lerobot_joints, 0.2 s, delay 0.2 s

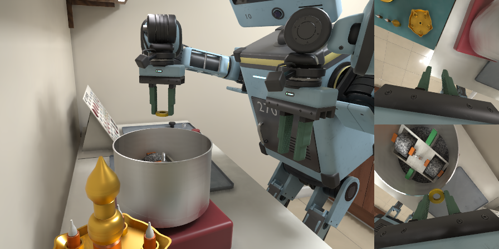R joints 124 12 -81 80 98 -102 20, 515 -21 1093, 0 1 -100, 76 -65 -1, 36. L joints 152 66 -111 123 -70 94 -124, 389 312 1079, 1 0 -100, 2 -100 0, 27. Torso joints 432. Base. Camera 770 636 1261, -43 -86 -28, -90 44 2
{"right_j1.pos": 123.9, "right_j2.pos": 12.0, "right_j3.pos": -80.8, "right_j4.pos": 79.7, "right_j5.pos": 98.1, "right_j6.pos": -102.2, "right_j7.pos": 20.0, "right_grip.pos": 33, "left_j1.pos": 152.0, "left_j2.pos": 66.2, "left_j3.pos": -111.2, "left_j4.pos": 123.3, "left_j5.pos": -70.3, "left_j6.pos": 93.7, "left_j7.pos": -123.8, "left_grip.pos": 24, "t1.pos": 432.3, "forward.pos": 0.0, "left.pos": 0.0, "turn_left.pos": 0.0}

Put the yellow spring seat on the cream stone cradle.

{"right_j1.pos": 123.2, "right_j2.pos": -5.8, "right_j3.pos": -83.5, "right_j4.pos": 55.9, "right_j5.pos": 94.6, "right_j6.pos": -98.6, "right_j7.pos": -1.8, "right_grip.pos": 24, "left_j1.pos": 152.3, "left_j2.pos": 66.1, "left_j3.pos": -110.9, "left_j4.pos": 123.3, "left_j5.pos": -70.1, "left_j6.pos": 94.0, "left_j7.pos": -123.8, "left_grip.pos": 24, "t1.pos": 430.7, "forward.pos": 0.1, "left.pos": 0.1, "turn_left.pos": 0.0}
